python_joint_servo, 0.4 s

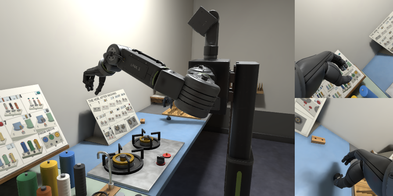R joints 65 99 -95 106 50 -33 58, 400 -539 122, 0 1 -100, 91 -42 0, 50, tips 13 8 104, 20 71 105, 5 71 105, -8 34 56, -18 33 50. L joints 96 102 -74 124 92 -52 11, 440 379 406, 34 -9 -94, -91 24 -35, 22, tips 13 -22 104, 20 -56 105, 5 -56 105, -8 -34 55, -18 -33 50. Torso joints 776. Base. Camera -47 1081 555, 35 -91 -21, -93 -36 0
right.servo_j([1.138, 1.733, -1.653, 1.853, 0.875, -0.581, 1.012])
right.gripper.move(0.050)
right.move_thumb(0.013, 0.008, 0.104)
right.move_index(0.020, 0.071, 0.105)
right.move_middle(0.005, 0.071, 0.105)
right.move_ring(-0.008, 0.034, 0.056)
right.move_little(-0.018, 0.033, 0.050)
left.servo_j([1.677, 1.783, -1.296, 2.172, 1.600, -0.903, 0.190])
left.gripper.move(0.022)
left.move_thumb(0.013, -0.022, 0.104)
left.move_index(0.020, -0.056, 0.105)
left.move_middle(0.005, -0.056, 0.105)
left.move_ring(-0.008, -0.034, 0.055)
left.move_little(-0.018, -0.033, 0.050)
torso.move(0.776)
base.move(0.000, 0.000, 0.000)

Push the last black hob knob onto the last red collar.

right.servo_j([1.114, 1.637, -1.697, 1.670, 0.781, -0.619, 1.280])
right.gripper.move(0.051)
right.move_ring(-0.008, 0.034, 0.055)
left.servo_j([1.677, 1.782, -1.296, 2.173, 1.599, -0.904, 0.191])
left.gripper.move(0.021)
left.move_middle(0.005, -0.057, 0.105)
